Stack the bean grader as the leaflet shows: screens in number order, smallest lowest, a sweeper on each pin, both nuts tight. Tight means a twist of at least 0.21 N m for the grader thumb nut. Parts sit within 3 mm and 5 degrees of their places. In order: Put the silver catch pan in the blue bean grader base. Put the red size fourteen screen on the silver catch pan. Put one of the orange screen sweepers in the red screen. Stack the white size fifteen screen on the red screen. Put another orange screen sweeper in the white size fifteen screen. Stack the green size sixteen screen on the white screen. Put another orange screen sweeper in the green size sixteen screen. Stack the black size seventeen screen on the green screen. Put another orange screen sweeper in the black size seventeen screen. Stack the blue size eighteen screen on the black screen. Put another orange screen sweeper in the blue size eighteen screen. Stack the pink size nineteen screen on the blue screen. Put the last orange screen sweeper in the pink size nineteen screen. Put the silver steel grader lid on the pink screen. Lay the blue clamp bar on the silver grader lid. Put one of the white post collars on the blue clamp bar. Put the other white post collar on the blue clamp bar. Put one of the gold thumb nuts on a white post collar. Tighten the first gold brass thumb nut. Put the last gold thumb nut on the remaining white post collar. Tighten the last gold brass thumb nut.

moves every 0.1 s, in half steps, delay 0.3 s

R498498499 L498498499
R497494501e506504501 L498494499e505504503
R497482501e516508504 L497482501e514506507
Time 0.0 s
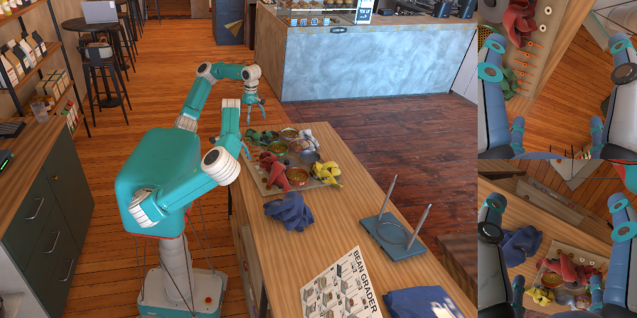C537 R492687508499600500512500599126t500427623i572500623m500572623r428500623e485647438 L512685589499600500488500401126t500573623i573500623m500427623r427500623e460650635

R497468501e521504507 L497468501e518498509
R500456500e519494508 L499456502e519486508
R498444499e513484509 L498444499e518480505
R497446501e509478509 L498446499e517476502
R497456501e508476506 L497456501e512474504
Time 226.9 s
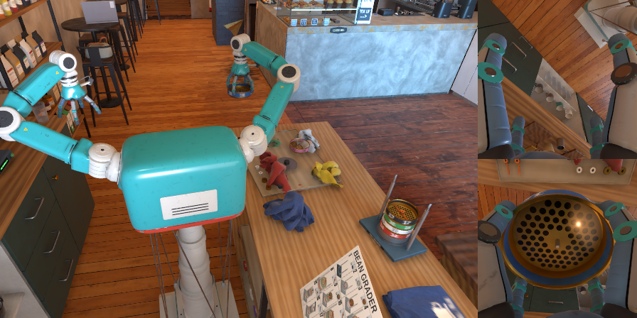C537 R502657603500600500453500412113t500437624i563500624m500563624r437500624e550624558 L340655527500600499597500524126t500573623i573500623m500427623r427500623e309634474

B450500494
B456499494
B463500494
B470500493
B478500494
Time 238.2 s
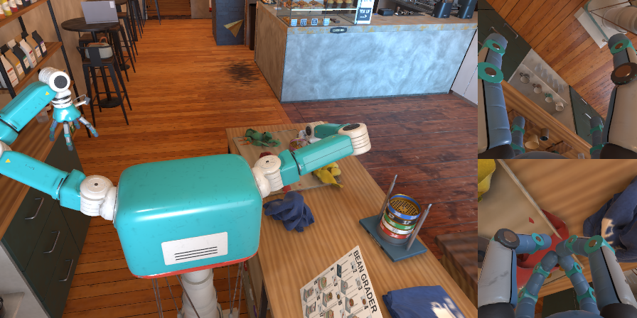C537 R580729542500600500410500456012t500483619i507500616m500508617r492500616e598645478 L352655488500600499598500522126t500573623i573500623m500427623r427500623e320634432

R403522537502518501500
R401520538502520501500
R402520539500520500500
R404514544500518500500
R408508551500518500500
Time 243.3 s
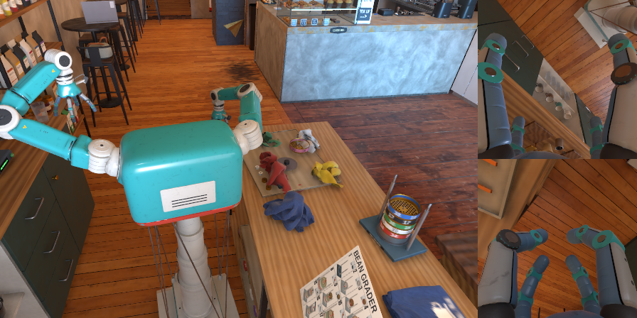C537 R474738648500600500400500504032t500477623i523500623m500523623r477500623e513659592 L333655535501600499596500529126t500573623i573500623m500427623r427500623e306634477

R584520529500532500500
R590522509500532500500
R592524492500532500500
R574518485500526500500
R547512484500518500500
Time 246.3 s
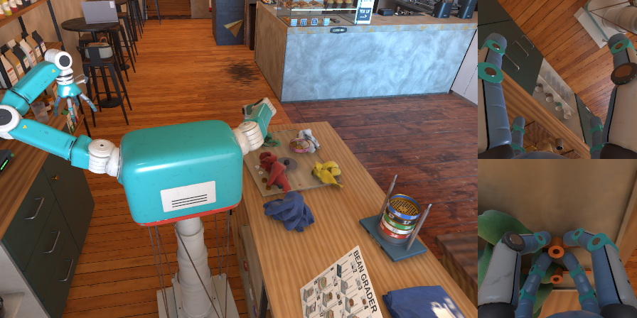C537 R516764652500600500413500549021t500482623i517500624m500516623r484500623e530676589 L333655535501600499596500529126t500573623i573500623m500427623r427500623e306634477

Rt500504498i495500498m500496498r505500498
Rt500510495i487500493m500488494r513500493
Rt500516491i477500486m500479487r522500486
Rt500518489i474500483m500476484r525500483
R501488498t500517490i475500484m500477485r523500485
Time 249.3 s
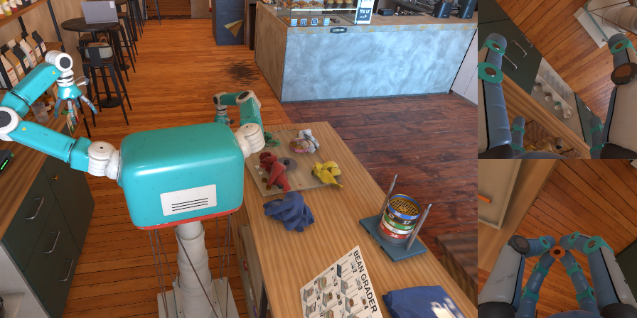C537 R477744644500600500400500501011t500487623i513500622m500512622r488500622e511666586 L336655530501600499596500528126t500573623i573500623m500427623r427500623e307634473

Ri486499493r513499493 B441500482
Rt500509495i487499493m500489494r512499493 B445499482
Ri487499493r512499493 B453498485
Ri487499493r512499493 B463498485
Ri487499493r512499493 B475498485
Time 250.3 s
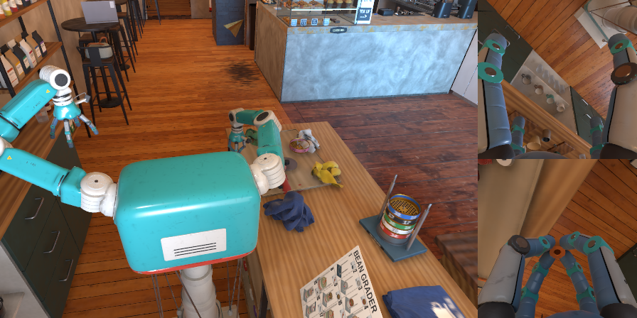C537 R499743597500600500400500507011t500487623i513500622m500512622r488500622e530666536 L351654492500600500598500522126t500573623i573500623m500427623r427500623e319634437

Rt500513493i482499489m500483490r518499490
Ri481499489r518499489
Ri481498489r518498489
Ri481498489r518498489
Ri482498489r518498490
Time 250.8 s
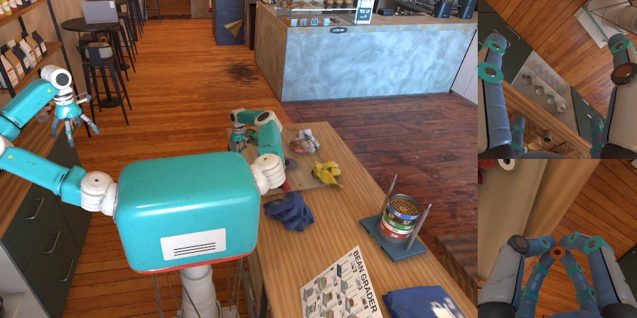C537 R500743597500600500400500508011t500488622i512500622m500512622r488500622e530666535 L351654493500600499598500521126t500573623i573500623m500427623r427500623e319634438

R503496495i482498489r518498490 B500500500
R509496482500498500500t500512493i482498489r517498490
R520494463500496500500i482498490m500484491r517498490
R535488435500494500500i482498490r517498490
R546486413500492500500i482498490r517498490
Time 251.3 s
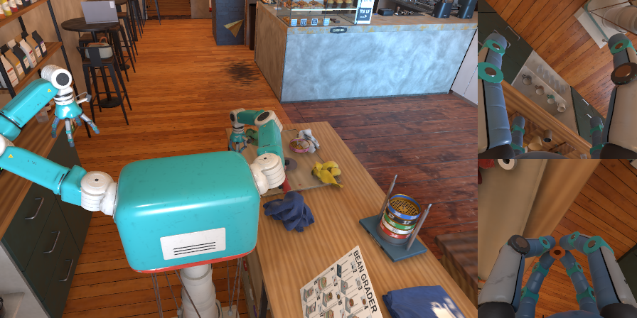C537 R500743597500600500400500508011t500488622i512500622m500512622r488500622e531666536 L351655494500600499598500521126t500573623i573500623m500427623r427500623e319634438

R558482408500492500500i482498490r517498490
R567480416500490500500i483498490r517498490
R574474428500486500500i483498490r517498490
R581470437497484501500i483498490r517498490
R586468444497484501500i483498490r517498490
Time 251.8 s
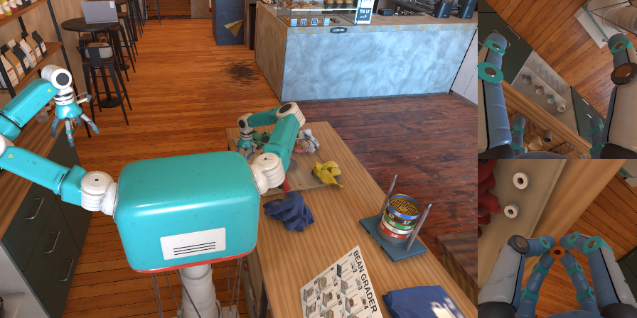C537 R512740577500600501400500501011t500488622i512500622m500512622r488500622e552653530 L351655494500600499598500521126t500573623i573500623m500427623r427500623e319634438

R591468448498486499500i483498490r517498490
R591466448498488499500i483498490r517498490
R591466448500488500500i483498490r517498490
R591466448500488500500i483498490r517498490
R590466450498488499500i483498490r517498490
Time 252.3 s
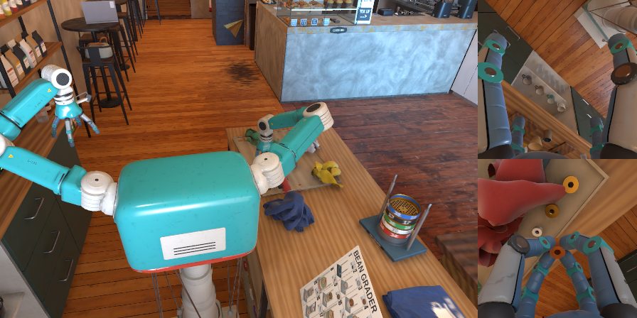C537 R535732561500600501401500487011t500488622i512500622m500512622r488500622e575645514 L351655494500600499598500521126t500573623i573500623m500427623r427500623e319634438

R590466450498488499500i483498490r517498490
R590466450500488500500i483498490r517498490
R588466449500488500500i483498490r517498490
R591466448498488499500i483498490r517498490
R591466448498488499500i483498490r517498490
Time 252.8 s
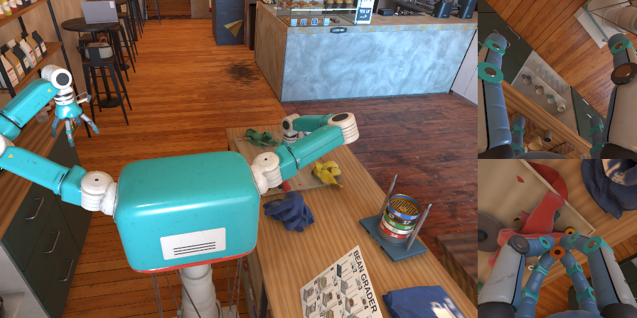C537 R560723547500600500403500476011t500488622i512500622m500512622r488500622e592643491 L351655494500600499598500521126t500573623i573500623m500427623r427500623e319634438

R590466450500488500500i483498490r517498490
R590466450500488500500i483498490r517498490e514522422
R591466448500490500500i483498490r517498490
R590468450500488500500i483498490r517498490
R590468450498488499500t500511494i483498490r517498490
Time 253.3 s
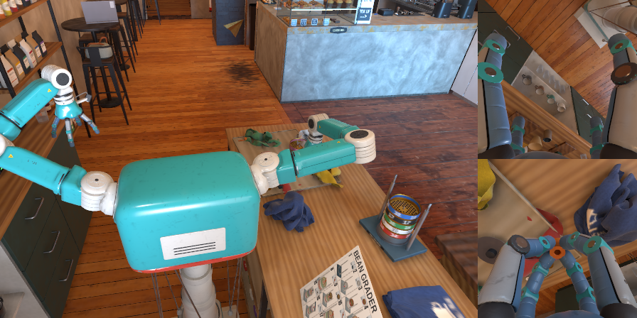C537 R585714533500600500406500465011t500488622i512500622m500512622r488500622e600645466 L351655494500600499598500521126t500573623i573500623m500427623r427500623e319634438

R590466450498488499500i483498490r517498490
R590466450500488500500i483498490r517498490e497512458
R591468448500486500500i483498490r517498490e497516462
R589468447501484498500i483498490r517498490
R586470444499486497500i483498490m500485491r517498490
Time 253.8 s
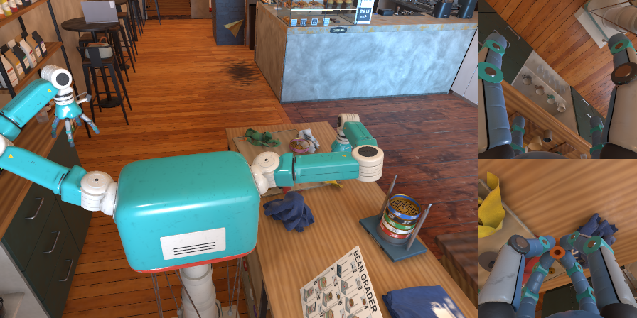C537 R610706519499600500411499455011t500488622i512500622m500512622r488500622e601650448 L351655494500600499598500521126t500573623i573500623m500427623r427500623e319634438

R583472438498488499500i483498490r517498490
R579476431500490500500i483498490r517498490
R575480427500490500500i483498490r517498490
R572482423500490500500i483498490r517498490
R572480423501490498500i483498490r517498490
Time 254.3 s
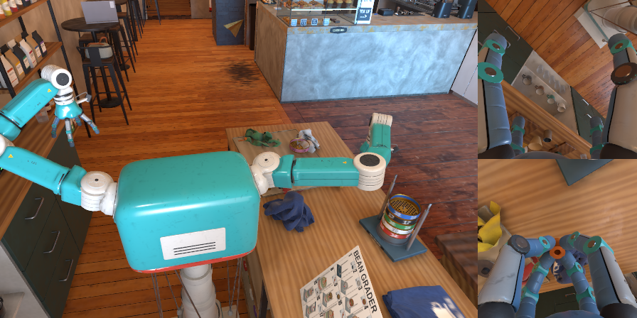C537 R634698503499600500417500444011t500488622i512500622m500512622r488500622e600651440 L351655494500600499598500521126t500573623i573500623m500427623r427500623e319634438

R571482422501488498500i483498490r517498490e495482493
R570488424498488499500i483498490r517498490e495482502
R568504432498488499500i483498490r517498490e503494515
R562530447500490500500i483498490r517498490
R547562475i483498490r517498490
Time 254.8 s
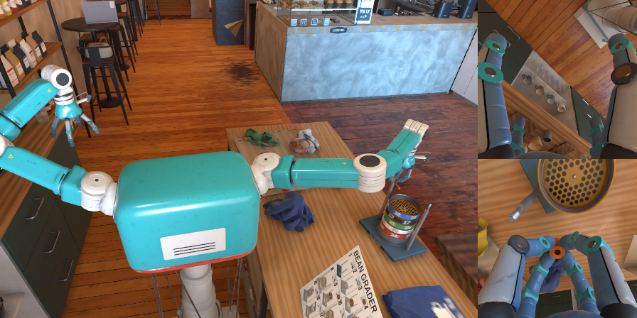C537 R653693481500600501423500436011t500488622i512500622m500512622r488500622e598649435 L351655493500600499598500521126t500573623i573500623m500427623r427500623e319634438

R530582498i483498490r517498490
R518572505i483498490r517498490
R510548503i483498490r517498490
R504522500i483498490r517498490
R502504501i483498490r517498490
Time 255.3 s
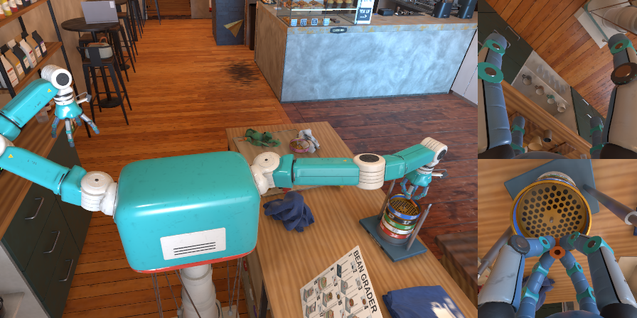C537 R666708472499600500427499432011t500488622i512500622m500512622r488500622e601652442 L351655493500600499598500521126t500573623i573500623m500427623r427500623e319634438

Ri483498490r517498490
Ri483498490r517498490
Ri483498490r517498490
Ri483498490r517498490
Ri483498490r517498490
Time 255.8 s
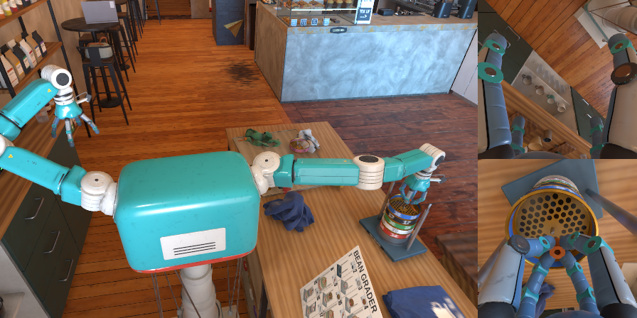C537 R667712472500600500427500432011t500488622i512500622m500512622r488500622e601655443 L351655493500600499598500521126t500573623i573500623m500427623r427500623e319634438

R498500499i483498490r517498490
Ri483498490r517498490
Ri483498490r517498490
Ri483498490r517498490
Ri483498490r517498490
R501506503i483498490r517498490
R502520508i483498490r517498490
R502526510i483498490r517498490
R502524505i483498490m500485492r517498490
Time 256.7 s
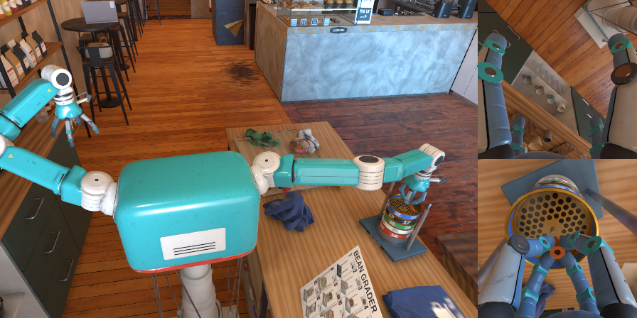C537 R667713472500600500427500432011t500488622i512500622m500512622r488500622e601655443 L351655493500600499598500521126t500573623i573500623m500427623r427500623e319634438

R499520502i482498490r517498490e499516497
R500516500501500498500i482498490r517498490
R501514498i483498490r517498490
R501512498i483498490r517498490
R500510500i483498490r517498490
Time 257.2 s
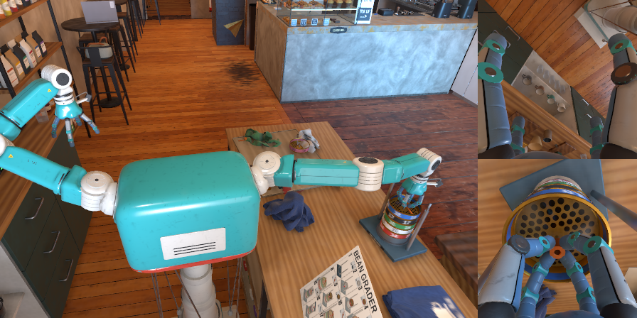C537 R667719474500600500427500432011t500488622i512500622m500512622r488500622e602658445 L351655493500600499598500521126t500573623i573500623m500427623r427500623e319634438

R500510500i483498490r517498490
R500508500i483498490r517498490
Ri483498490r517498490
Ri483498490r517498490
Ri483498490r517498490
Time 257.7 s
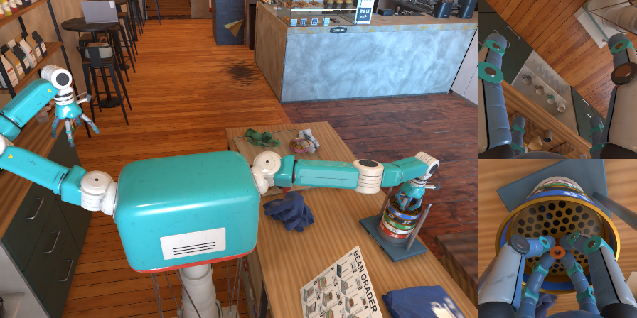C537 R667723474500600500427500432011t500488622i512500622m500512622r488500622e602660444 L351655493500600499598500521126t500573623i573500623m500427623r427500623e319634438

Ri483498490r517498490
R501500498t500506497i491499495m500492496r509499495
Rt500501500i499500500m500499500r501500500
R500498500t500498500i501500500m500501500r499500500
Rt500497500i503500500m500503500r497500500
R501488498t500496500i503500500m500504500r497500500
R501470498t500492500i508500500m500508500r491500500
R498444499t500485500i516500500m500516500r484500500
R498418499t500478500i523500500m500523500r477500500
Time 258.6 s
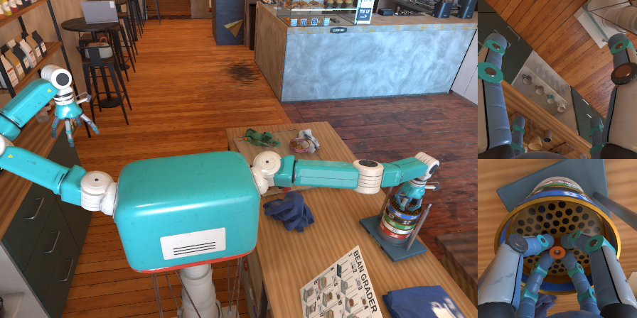C537 R667723474500600500427500432016t500485623i515500623m500515622r485500623e602660444 L351655493500600499598500521126t500573623i573500623m500427623r427500623e319634438

R497402501t500474500i527500500m500527500r473500500
R494398503t500473500i529500500m500529500r471500500
R479408514499506502500t500473500i529500500m500529500r471500500e492468498
R458428528499516502500t500475500i527500500m500527500r473500500e490476481
R439442538498524499500e490482468
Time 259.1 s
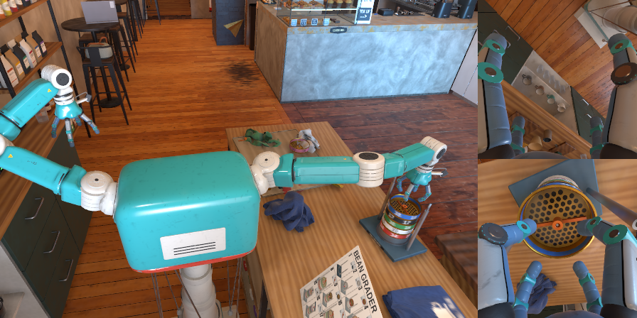C537 R667703474501600501427501432070t500457623i541500623m500541623r459500623e601652444 L351655493500600499598500521126t500573623i573500623m500427623r427500623e319634438

R429446544498526499500t500492499i509500499r491500499
R426448549500528500500
R426448549501528503500m500501500
R426450549501528503500e491470500
R426450549499528502500e491472504
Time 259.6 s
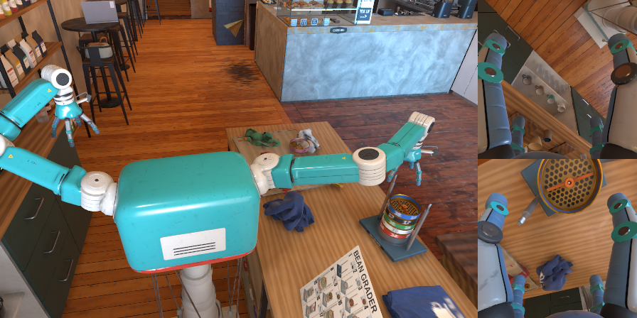C537 R653685484501600500416501446126t500428623i572500623m500572623r428500623e598645439 L351655493500600499598500521126t500573623i573500623m500427623r427500623e319634438

R426450549500528500500e496482512
R428450550500530500500e494478515
R431458554499532502500e494474524
R432466559501530503500
R437476568502528501500
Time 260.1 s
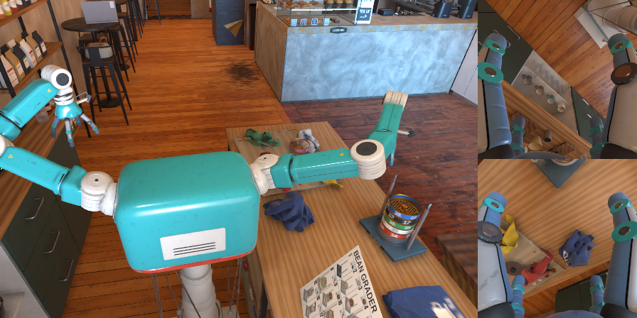C537 R632671498501600500404501471126t500427623i573500623m500573623r428500623e596639438 L351655493500600499598500521126t500573623i573500623m500427623r427500623e319634438

R441488577500524500500
R445500582500524500500e504494565
R450506582500528500500
R452510579500530500500
R452514574502530501500
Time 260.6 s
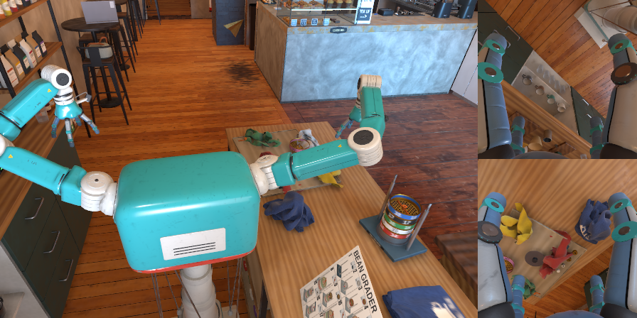C537 R614665517501600500400501497126t500427623i573500623m500573623r428500623e596635449 L351655493500600499598500521126t500573623i573500623m500427623r427500623e319634438

R448522572502528501500
R445530570500524500500
R453528559500518500500
R465522540502512501500
R480514521502506501500
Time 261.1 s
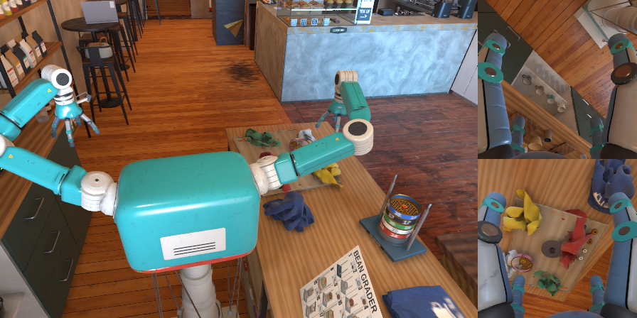C537 R600670539500600500403501524126t500427623i573500623m500573623r428500623e597638468 L351655493500600499598500521126t500573623i573500623m500427623r427500623e319634438

R493504505
hold
hold
hold
hold
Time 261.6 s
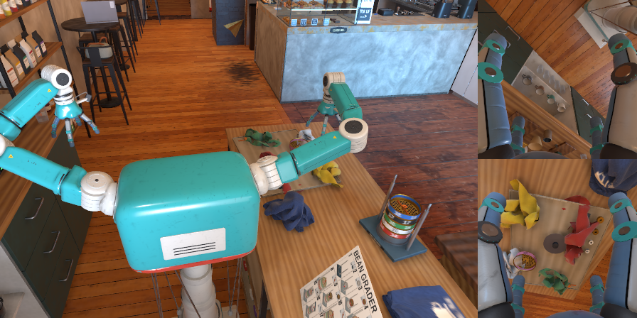C537 R594675547500600500405500531126t500427623i573500623m500573623r428500623e597642478 L351655493500600499598500521126t500573623i573500623m500427623r427500623e319634438

B503500499
B510500498
B521500495
B531500491
B541500488
B550499485
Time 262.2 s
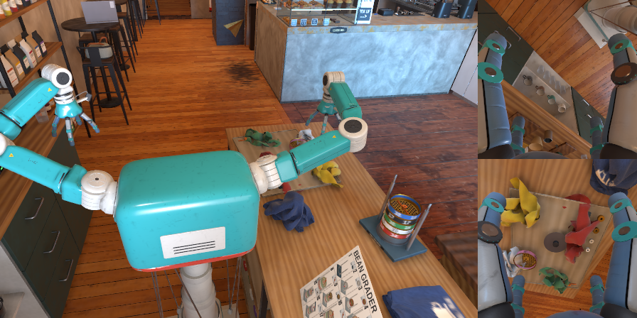C537 R594675549500600501405500531126t500427623i573500623m500573623r428500623e596642480 L351654496500600500598500521126t500573623i573500623m500427623r427500623e318634440

B556499483
B561499484
R501498498500502500500 B565499485
B565498486
B564498486
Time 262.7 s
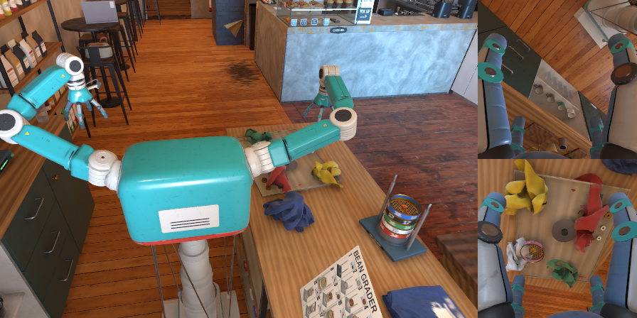C537 R594675569500600500407500536126t500427623i573500623m500573623r428500623e594642497 L348655528500600499599500516126t500573623i573500623m500427623r427500623e314634470

B561498489
R500496496 B555497492
B547497495
B539497500
B529496504
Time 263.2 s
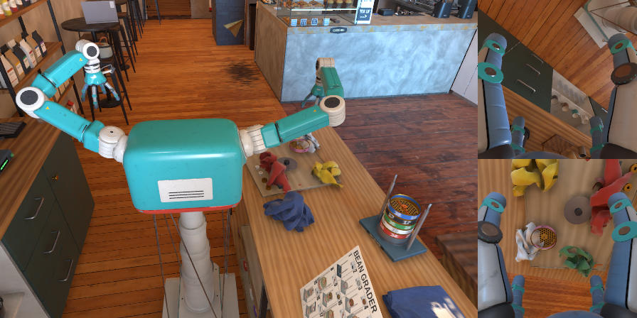C537 R595675594500600500410500543126t500427623i573500623m500573623r428500623e590642522 L348655570500600499600500509126t500573623i573500623m500427623r427500623e310634514

B518496508
hold
hold
hold
hold
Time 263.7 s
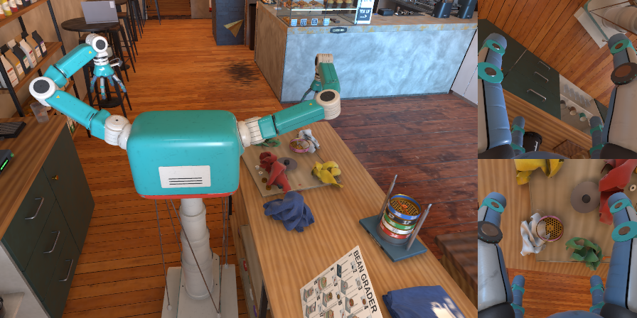C537 R596675606500600500411500545126t500427623i573500623m500573623r428500623e589642535 L348655589500600499600500507126t500573623i573500623m500427623r427500623e308634538

hold
hold
hold
hold
hold
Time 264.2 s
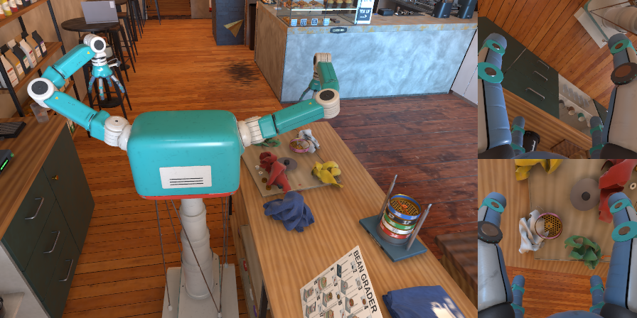C537 R595675608500600500410500544126t500427623i573500623m500573623r428500623e589642538 L347655587500600499600500508126t500573623i573500623m500427623r427500623e308634536

hold
R499514506500504500500 B500500500
R496534512500506500500
R493560521500510500500
R491580529500514500500
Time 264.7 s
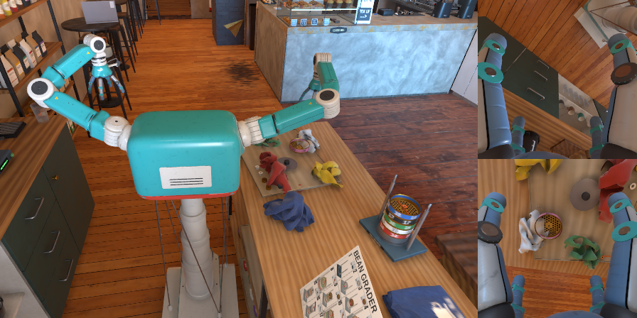C537 R595675608500600500410500545126t500427623i573500623m500573623r428500623e589642538 L347655586500600499600500508126t500573623i573500623m500427623r427500623e308634535

R489590533500516500500
R488592535500518500500
R488592535500518500500
R491590534502518501500
R492590536502520501500
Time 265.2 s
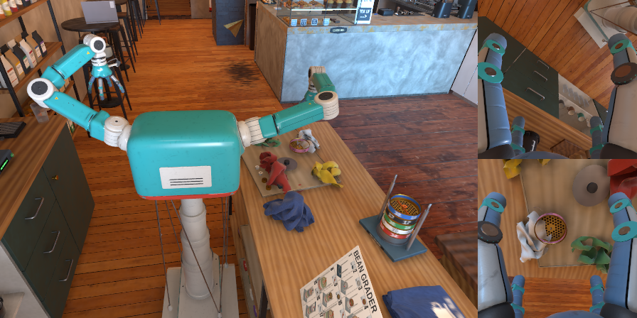C537 R593696615500600500417500555126t500427623i573500623m500573623r428500623e590646542 L347655586500600499600500508126t500573623i573500623m500427623r427500623e308634535

R495588540500522500500
R497586548500518500500
R502582556501514498500
R507572560501514498500
R508564561500512500500
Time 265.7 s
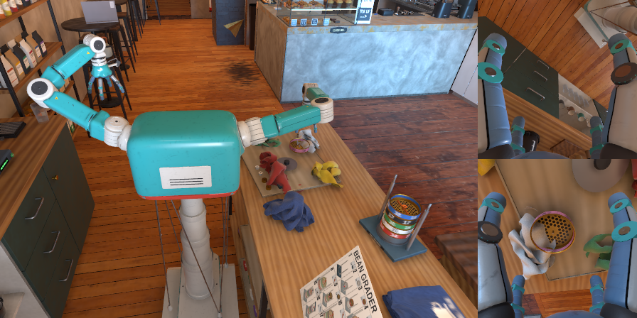C537 R591721626500600500428500570126t500427623i573500623m500573623r428500623e589657553 L347655586500600499600500508126t500573623i573500623m500427623r427500623e308634535

R506546548502510501500
R504528531503508499500
R504512514
hold
hold
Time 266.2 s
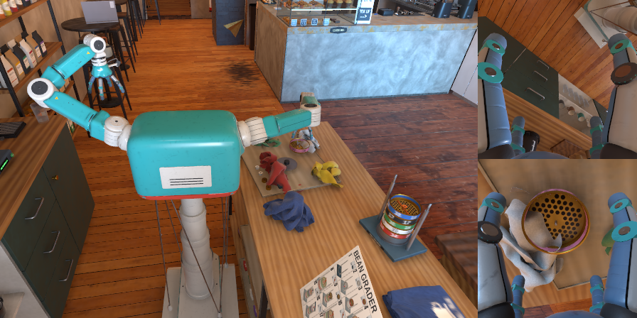C537 R593739641499600500437500578126t500427623i573500623m500573623r428500623e582672570 L347655587500600499600500508126t500573623i573500623m500427623r427500623e308634535

hold
R500510500
R500528500
R500550500
R499562502
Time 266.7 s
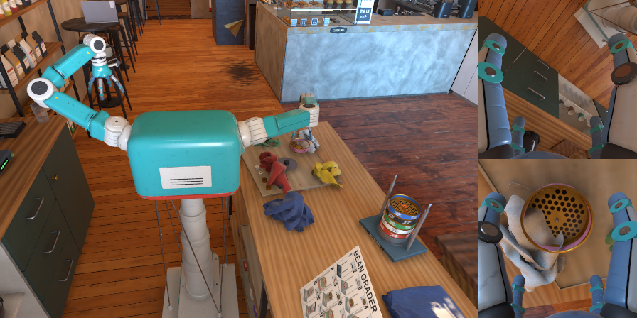C537 R593741642500600500437500578126t500427623i573500623m500573623r428500623e580673572 L347655586500600499600500508126t500573623i573500623m500427623r427500623e308634535

R497560501
R500548500
R501532498500500500500
R499520497
R498508499
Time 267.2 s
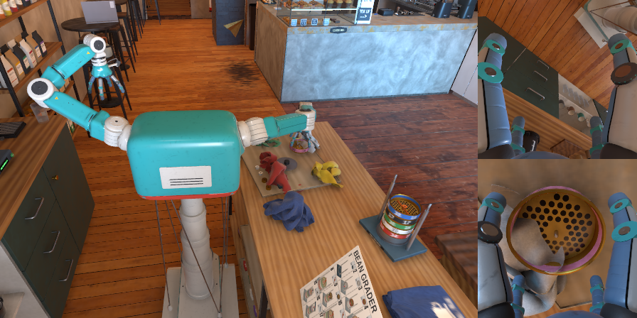C537 R593755642500600500437500578126t500427623i573500623m500573623r428500623e577681574 L347655586500600499600500508126t500573623i573500623m500427623r427500623e308634535

R500502500
hold
hold
hold
hold
